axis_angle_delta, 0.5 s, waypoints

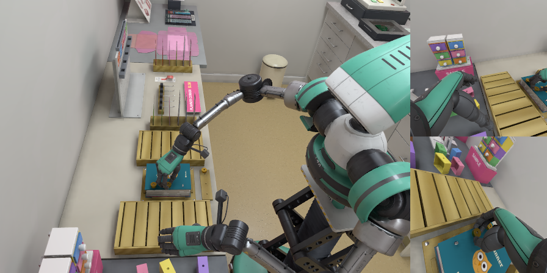R 559 -191 34, 2 2 -100, 82 58 3, 14, tips 11 35 124, 24 64 125, 5 63 124, -10 40 63, -21 39 57. L 547 114 171, 1 -56 -83, -100 0 -1, 96, tips 15 12 123, 21 -106 124, 4 -106 125, -13 -107 122, -28 -104 102. Base. Camera 640 632 1001, -18 -73 -65, -98 16 9

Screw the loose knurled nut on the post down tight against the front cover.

right position: 0.0 0.2 -0.2; rotation: 0.00 -0.01 -1.00 19.9; gripper: 0.1; thumb: 1.1 3.6 -1.9; index: -0.3 -2.0 -0.8; middle: 0.0 -1.6 -0.8; ring: 0.0 0.0 -0.4; little: 0.0 0.1 -0.4
left position: 0.1 0.0 0.0
